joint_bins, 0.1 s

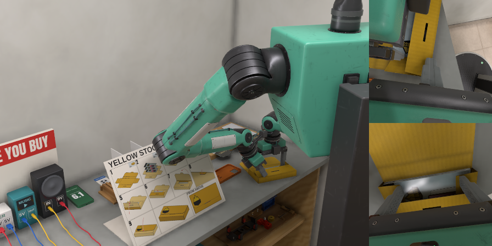R joints 29 8 -47 73 24 -90 -148, 562 -65 27, 0 -3 -100, 15 -99 3, 109. L joints 35 26 -73 89 60 -50 -29, 488 -5 42, 4 -54 -84, -99 -14 4, 0. Torso joints 895. Base. Camera -931 629 926, 90 -19 -40, -21 -98 -1

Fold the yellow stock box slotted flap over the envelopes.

129 129 128 132 129 124 129 255 128 128 128 128 128 128 128 0 128 128 128 128
